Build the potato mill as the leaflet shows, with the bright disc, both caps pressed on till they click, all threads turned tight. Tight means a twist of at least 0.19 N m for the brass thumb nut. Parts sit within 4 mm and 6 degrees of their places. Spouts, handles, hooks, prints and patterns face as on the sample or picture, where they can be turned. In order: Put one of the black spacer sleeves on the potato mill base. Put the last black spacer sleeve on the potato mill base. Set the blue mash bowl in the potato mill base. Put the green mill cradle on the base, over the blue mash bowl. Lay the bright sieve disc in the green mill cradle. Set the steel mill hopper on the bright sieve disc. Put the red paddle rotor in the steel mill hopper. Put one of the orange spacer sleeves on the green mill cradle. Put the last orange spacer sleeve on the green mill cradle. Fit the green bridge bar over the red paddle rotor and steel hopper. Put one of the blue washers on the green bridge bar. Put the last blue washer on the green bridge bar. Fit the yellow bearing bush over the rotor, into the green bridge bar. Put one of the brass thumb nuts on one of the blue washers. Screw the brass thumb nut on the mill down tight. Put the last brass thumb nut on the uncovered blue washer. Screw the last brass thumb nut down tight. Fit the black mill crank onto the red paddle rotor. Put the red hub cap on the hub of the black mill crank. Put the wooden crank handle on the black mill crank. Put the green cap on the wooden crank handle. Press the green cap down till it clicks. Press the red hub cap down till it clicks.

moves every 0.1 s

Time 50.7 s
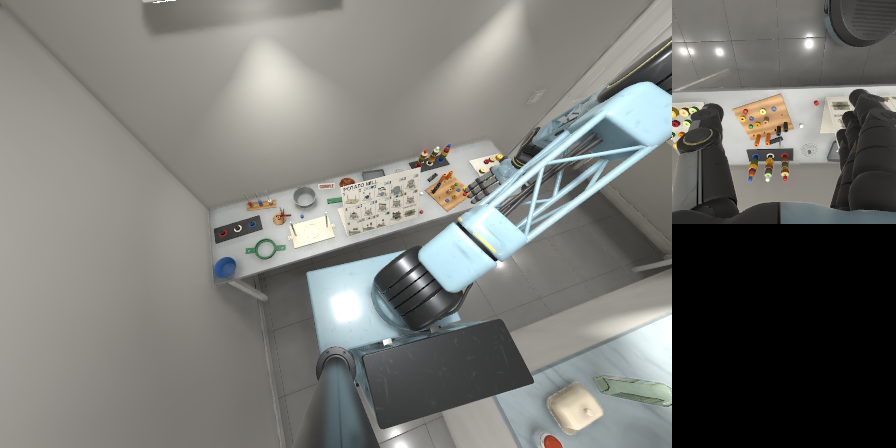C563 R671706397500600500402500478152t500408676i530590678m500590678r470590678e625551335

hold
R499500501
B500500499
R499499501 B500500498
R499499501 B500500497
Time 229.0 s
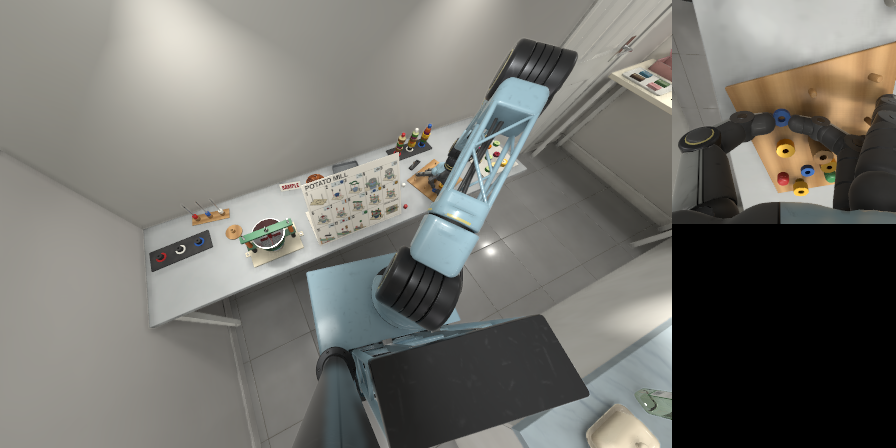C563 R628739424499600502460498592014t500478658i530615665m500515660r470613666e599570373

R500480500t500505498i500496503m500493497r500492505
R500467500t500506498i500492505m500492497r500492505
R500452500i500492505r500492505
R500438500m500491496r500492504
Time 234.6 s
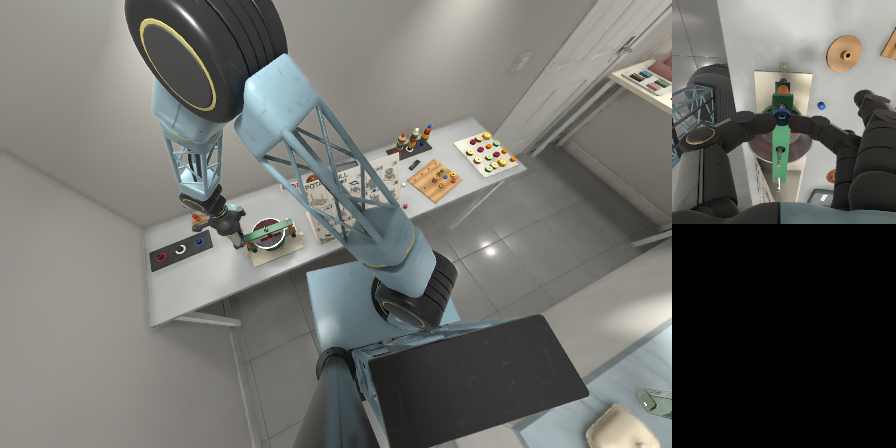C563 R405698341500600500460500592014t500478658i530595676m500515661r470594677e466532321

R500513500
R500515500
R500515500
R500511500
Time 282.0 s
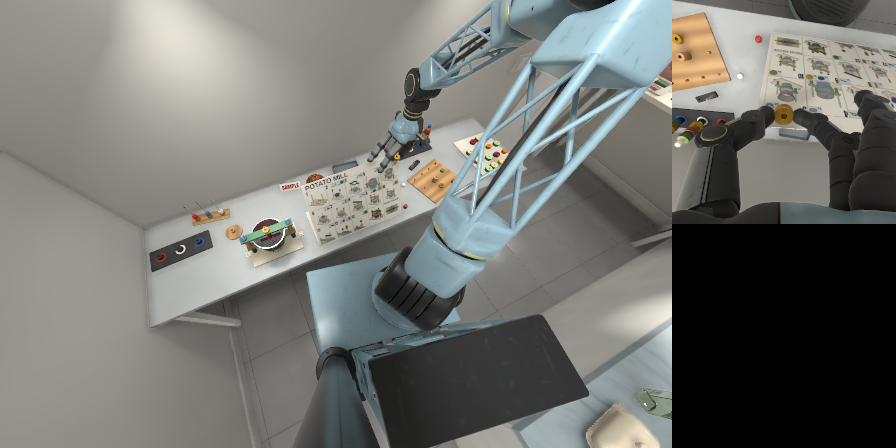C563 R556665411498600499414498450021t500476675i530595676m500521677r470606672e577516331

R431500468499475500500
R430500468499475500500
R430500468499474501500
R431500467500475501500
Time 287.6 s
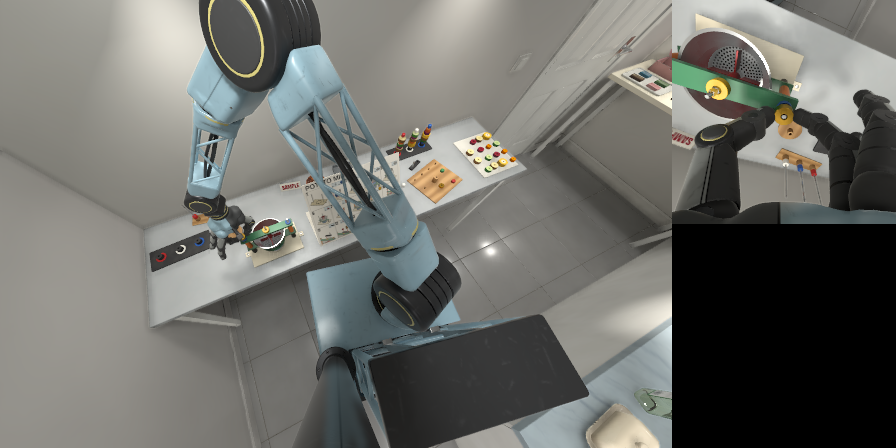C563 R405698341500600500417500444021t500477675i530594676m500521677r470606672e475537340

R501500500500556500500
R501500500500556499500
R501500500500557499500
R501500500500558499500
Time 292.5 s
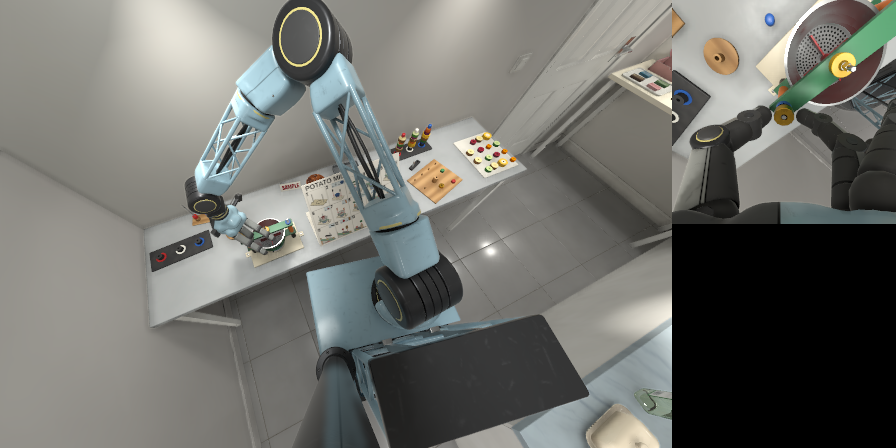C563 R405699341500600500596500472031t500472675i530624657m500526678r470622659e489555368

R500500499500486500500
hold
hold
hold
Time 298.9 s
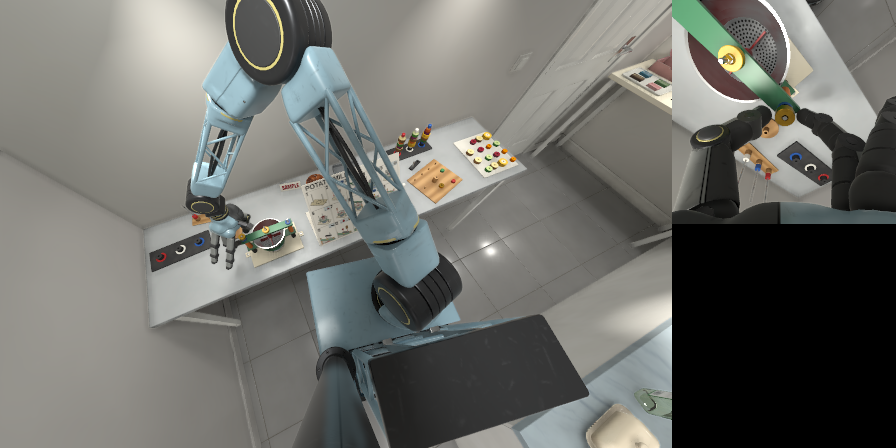C563 R406699341500600500472500404032t500472676i530623659m500527678r470624657e480542350

R500500500500449501500
R500500500500449500500
R500500500500450500500
R500500500499450500500
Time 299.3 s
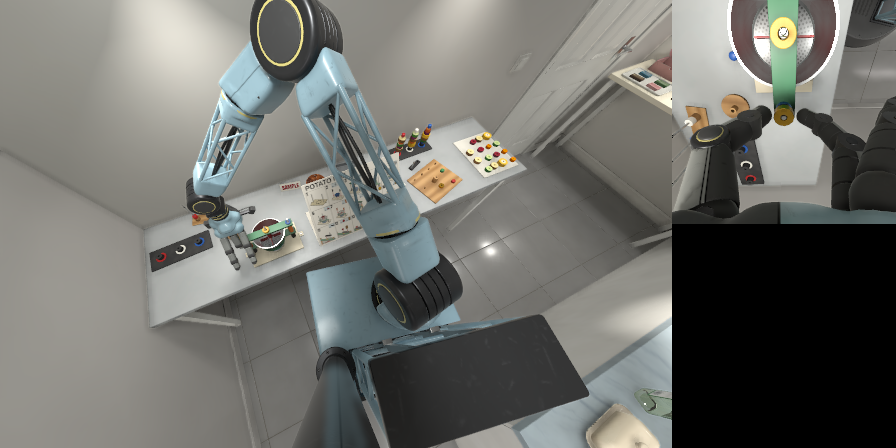C563 R405699341500600500534500406032t500472676i530623659m500527678r470624657e484547359

R500500499499451500500
R500500500500451500500
R500500499500452501500
R500500499500454501500
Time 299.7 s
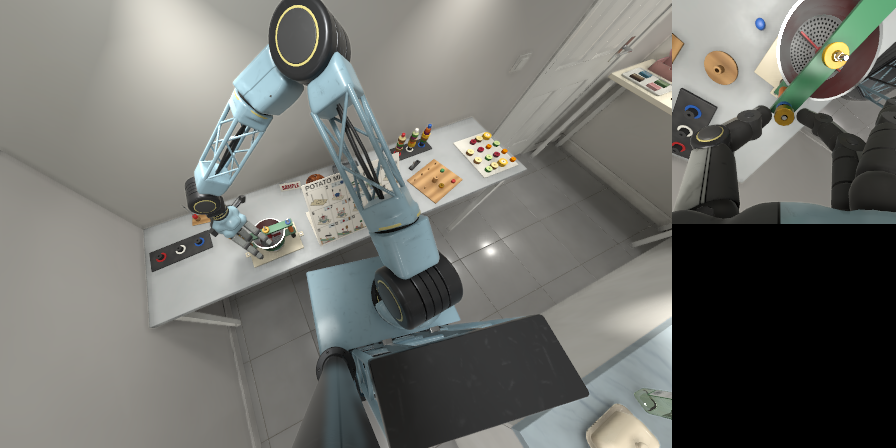C563 R405699341500600500586500450032t500472676i530623659m500527678r470624657e488554366

R501500500500469500500
R500500500
R500500499500498500500
hold
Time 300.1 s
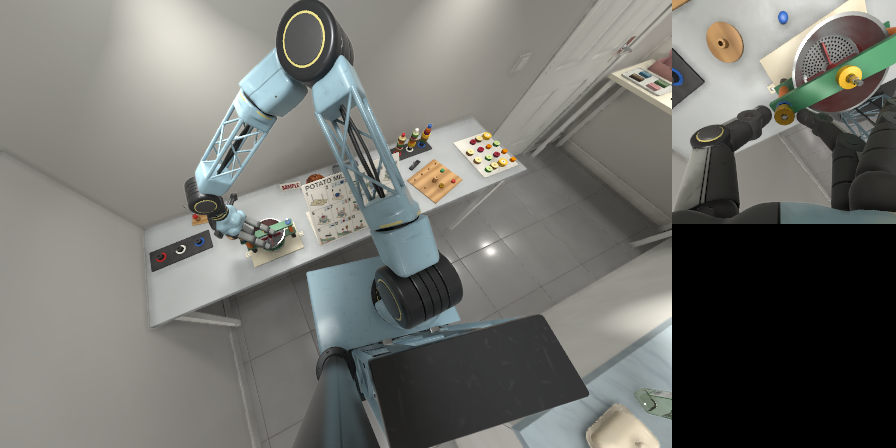C563 R405699340500600500599500484032t500472676i530623659m500527678r470624657e490556369

R501500501
Rt500503500i500502498m500497500
R500500500500502500500t500505500m500495500
hold
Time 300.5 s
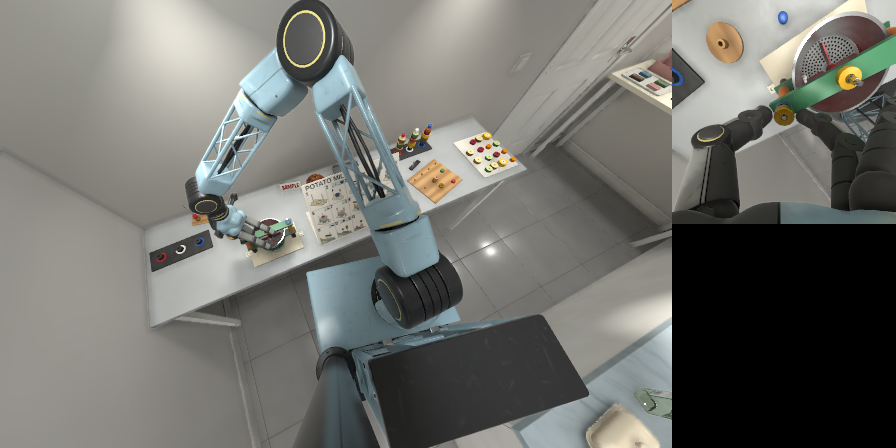C563 R405699341500600500598500483028t500473676i530622659m500525678r470624657e490556369

R500499500500503500500t500504500m500495500
R500500500500503500500t500501499m500497499
R500500500500504500500t500506498i500500499m500490496r500496504
R500500500500512500500t500511496i500496503m500482493r500493506
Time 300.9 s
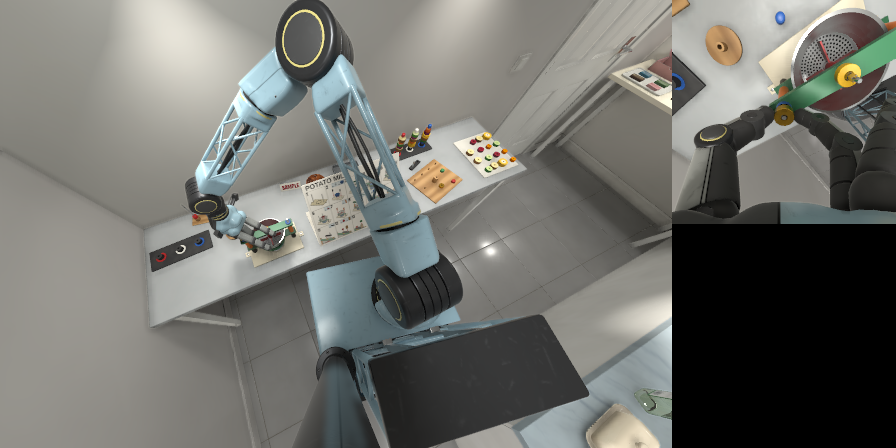C563 R405699341500600500598500479023t500476675i530621660m500522678r470624657e490556369

R500500500500529500500t500512496i500493506m500481493r500493506e496492492
R500499500500542500500t500513496i500493505m500481493r500492506
R501499500500548500500i500495504r500492506
R500499500500548500500i500496503r500492506
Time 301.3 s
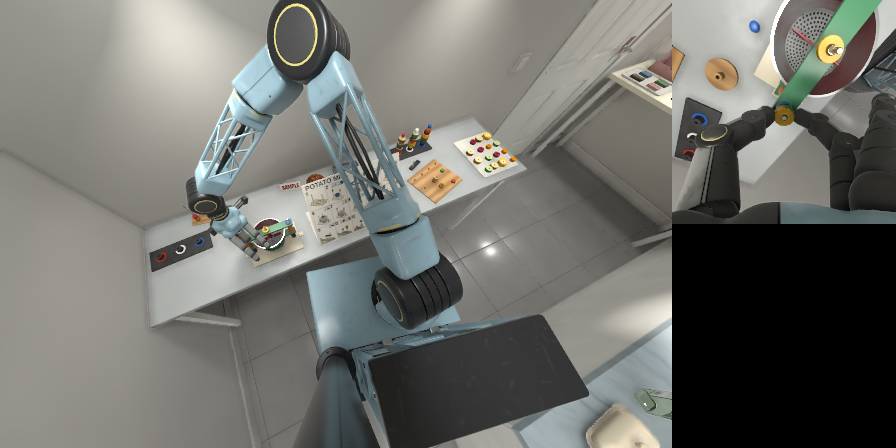C563 R405699341500600500575500434021t500477675i530612668m500521677r470615665e487551364

R500499500500549500500i500494504m500481493r500492505
R501499500500550500500i500497502r500492505
R501499500500550499500r500492505
R501500500500550499500i500499501r500492505
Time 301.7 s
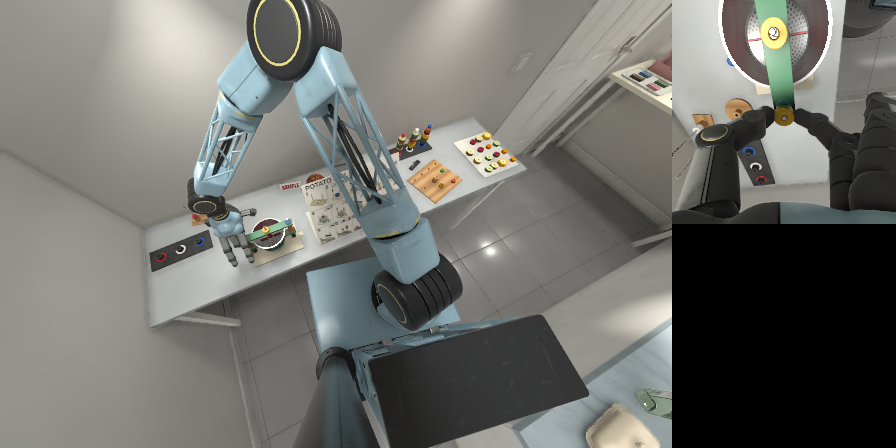C563 R405699341500600500516500401021t500477675i530607671m500521677r470605671e483545355

R501500500500551500500
R501499500500552500500
R501499500500553500500i500501500e489489477
R501500500500554499500
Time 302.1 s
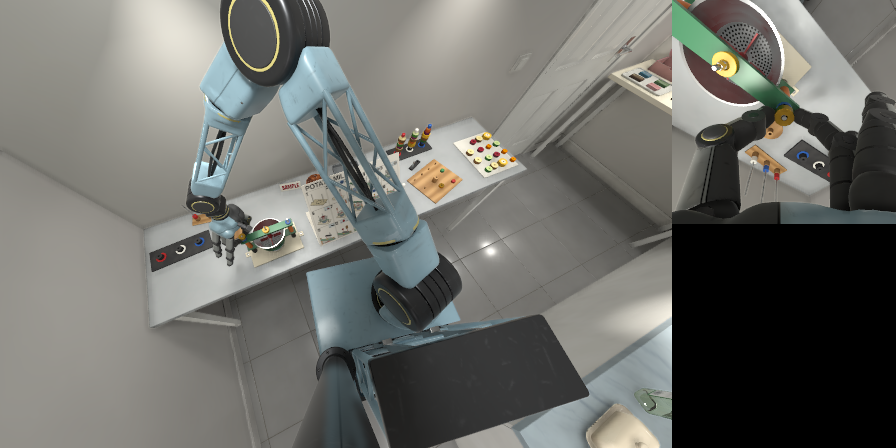C563 R405699341500600500446499416021t500477675i530607671m500521677r470600675e478539346

R501499500500555499500
R501500500501555499500
R501500500501555500500
R501500500501556500500
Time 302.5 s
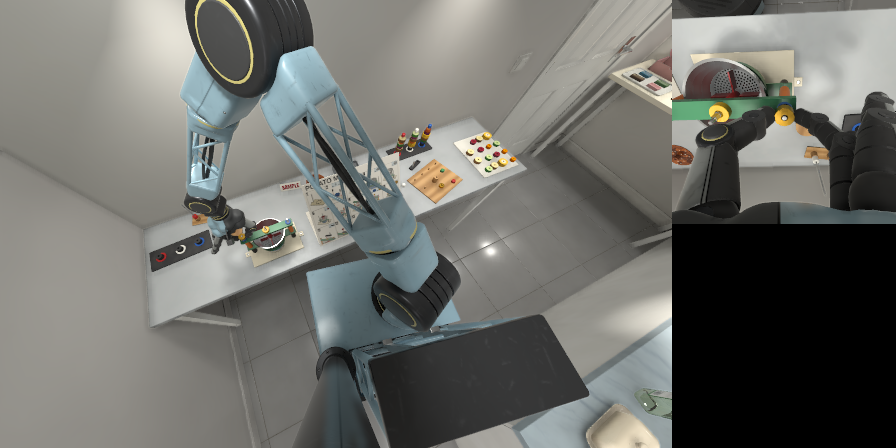C563 R406699341500600500403500477021t500477675i530607671m500522678r470600675e472535335

R501499500500556500500
R501500500500555500500
R501500500500555500500
R501500500500555499500
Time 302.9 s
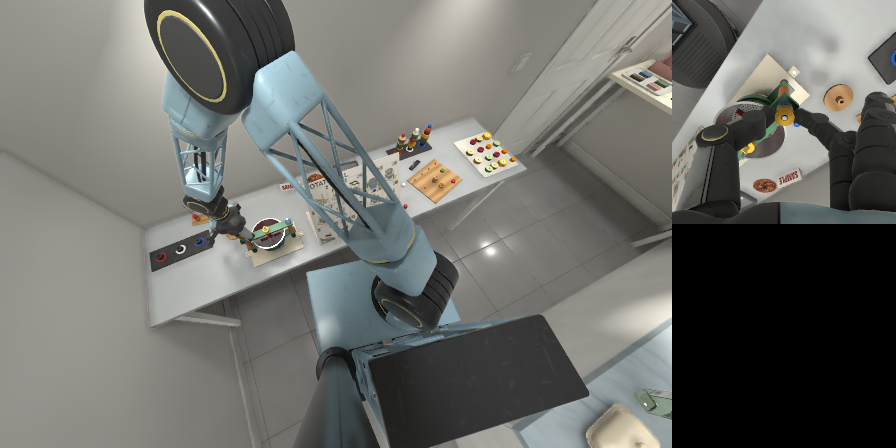C563 R406699340499600500415500552021t500477675i530607671m500522678r470600675e467533324

R501500500500556499500
R500500500500556500500
R501499500501555500500
R501499500501555500500
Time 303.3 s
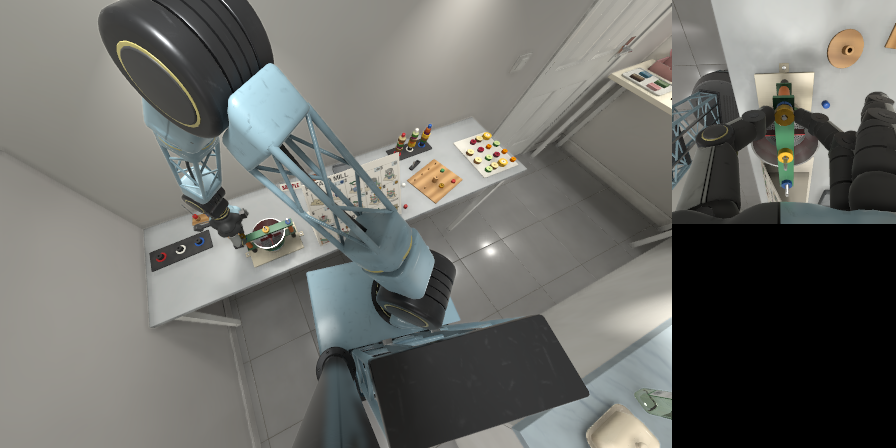C563 R405699340500600500476500597021t500477675i530607671m500521678r470600675e462532314

R500500500500555499500
R500500501500555500500
R501500501500547500500
R501499500501527500500
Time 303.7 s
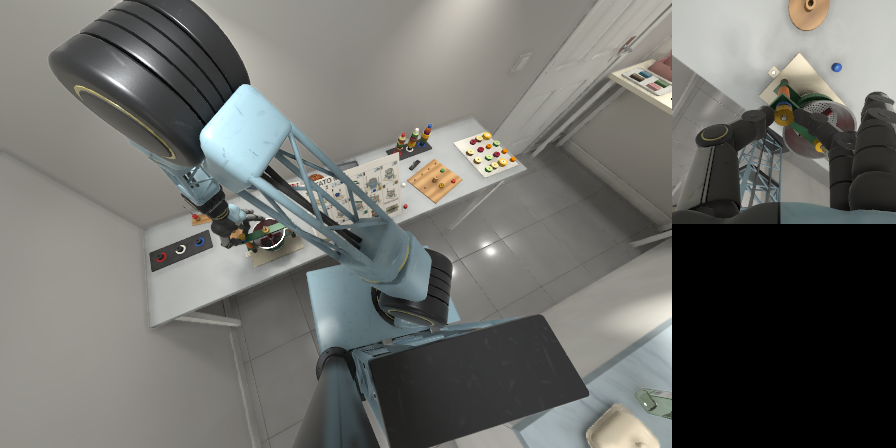C563 R405699340500600500548500588021t500477676i530607671m500521678r470600675e458533305

hold
R501500500500501500500
hold
hold
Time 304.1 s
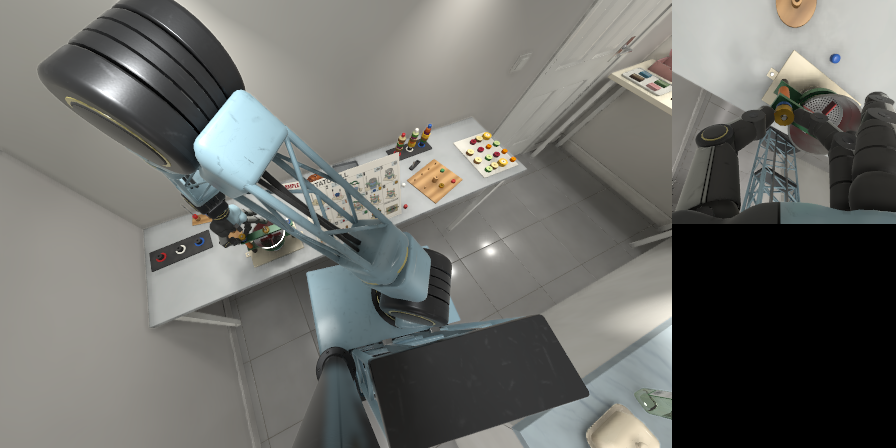C563 R405699340500600500556500583021t500477676i530607671m500521677r470600675e457533303

R500499500500498500500t500511496m500484494
R501499500500497500500t500504499m500493498
R501500500500496500500t500499500i500501500m500499500
R501500500500492500500m500501500
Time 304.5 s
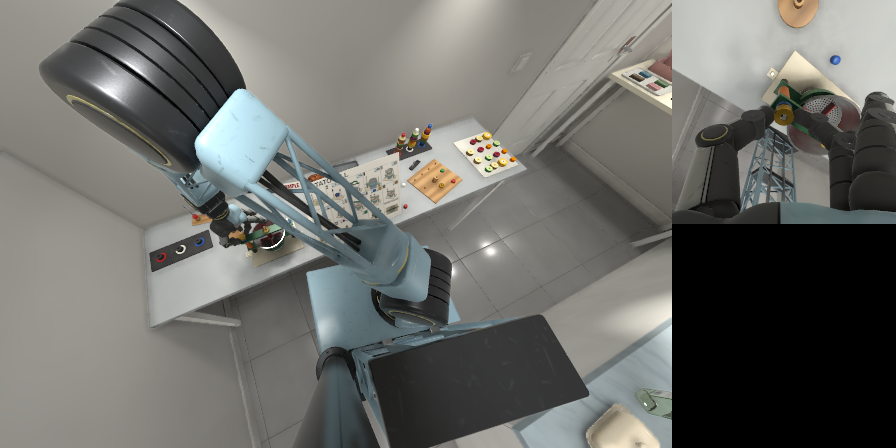C563 R405699340500600500553500585022t500476676i530607671m500522678r470600675e457533303

R500500500500475500500t500499500
R501500500500456500500i500501500m500501500
R501500500500446500500t500498500i500498501m500502500e513498528
R501500500500443500500t500497500i500499501m500503500
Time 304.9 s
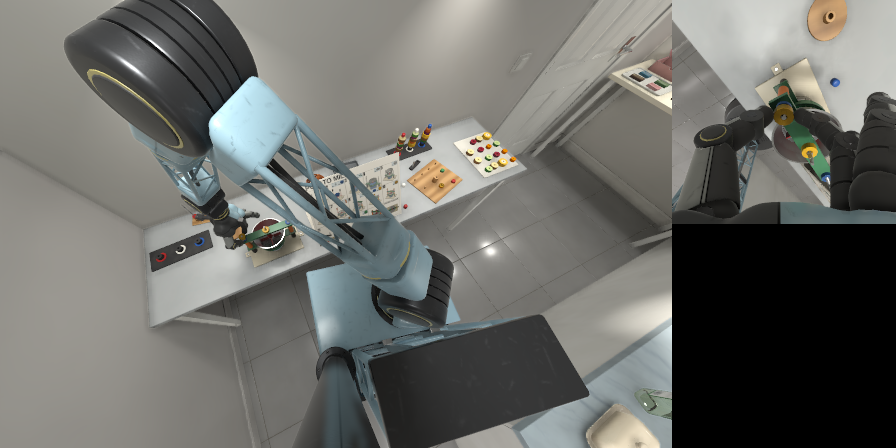C563 R406699340500600500505500600026t500474676i530608671m500524678r470600675e460533310

R500499500499443500500t500496499
R500499500499443500500t500498500i500507495r500506497
R500500500499444500500i500508495r500514491
R501500500500444500500i500514490r500514491
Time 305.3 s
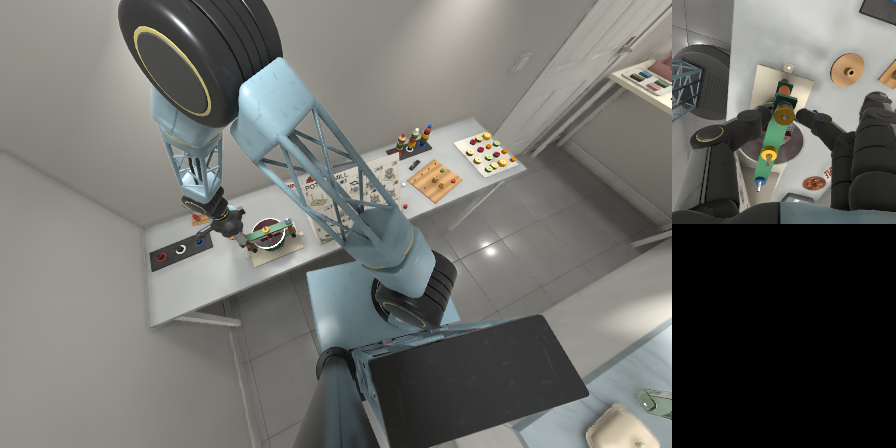C563 R406699340500600500432500573031t500471676i530606671m500526678r470605672e465533321

R501500500500444500500i500512491r500511492
R501500500499443500500m500501500r500512491
R501500501499443500500i500505496r500511491
R500500501499444500500i500505496
